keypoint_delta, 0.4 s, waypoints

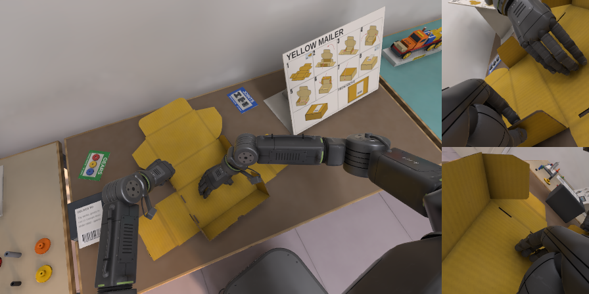R -32 780 253, -2 100 0, -90 -2 -44, 81, tips 13 -6 103, 18 87 105, 4 88 105, -10 88 102, -23 85 87. L -186 727 273, -9 97 21, -70 9 -71, 0, tips 12 -34 102, 14 -43 104, 5 -37 55, -8 -34 50, -18 -34 45. Base. Camera 793, -2 89 46, 100 3 0

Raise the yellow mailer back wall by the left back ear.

R498508499502497500510502504t501502501i500500500m497503500r500500500l500501499 L539499453477491521477491521t506475487i505524485m500499497r500499498l500499499 B500500500
